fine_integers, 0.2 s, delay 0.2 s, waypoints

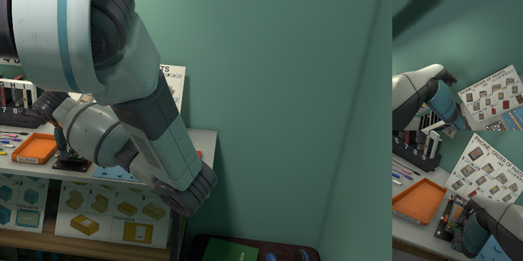R 550 1 36, 0 0 -100, 98 -19 0, 6, tips 25 40 133, 27 77 135, 9 55 82. L 726 -4 509, 0 0 -100, -100 0 0, 119, tips 22 14 152, 30 -130 154, 6 -130 154. Camera -634 -375 707, 91 -1 -42, 2 -100 7
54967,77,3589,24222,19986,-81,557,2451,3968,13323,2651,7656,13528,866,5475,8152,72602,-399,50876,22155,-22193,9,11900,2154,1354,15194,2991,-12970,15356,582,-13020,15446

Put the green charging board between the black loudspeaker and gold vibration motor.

54992,-36,3268,24206,20007,-64,58,2405,4171,13304,2713,7344,13390,865,5435,8209,72581,-438,50931,22203,-22210,-11,11900,2154,1354,15194,2991,-12970,15356,582,-13020,15446
